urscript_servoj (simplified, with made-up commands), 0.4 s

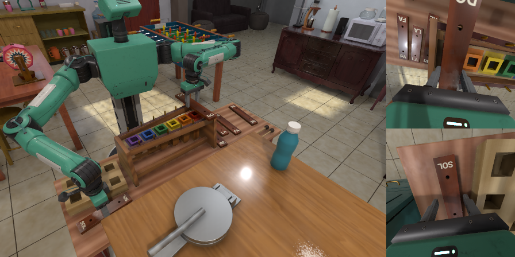R joints 70 46 -74 76 -104 88 -71, 683 -369 46, 0 0 -100, -99 -16 0, 63. L joints 101 46 -90 119 101 -94 78, 486 177 248, 0 1 -100, 8 -100 -1, 48. Torso joints 552. Base. Camera 1243 -332 800, -65 44 -62, 55 83 2
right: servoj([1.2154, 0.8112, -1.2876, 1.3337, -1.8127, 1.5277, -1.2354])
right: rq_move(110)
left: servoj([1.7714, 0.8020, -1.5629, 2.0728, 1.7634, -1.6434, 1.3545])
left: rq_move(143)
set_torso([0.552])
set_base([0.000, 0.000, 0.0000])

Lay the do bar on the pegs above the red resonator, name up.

right: servoj([1.2130, 0.8102, -1.2883, 1.3348, -1.8142, 1.5249, -1.2327])
left: servoj([1.7702, 0.8076, -1.5633, 2.0777, 1.7611, -1.6425, 1.3533])
left: rq_move(164)
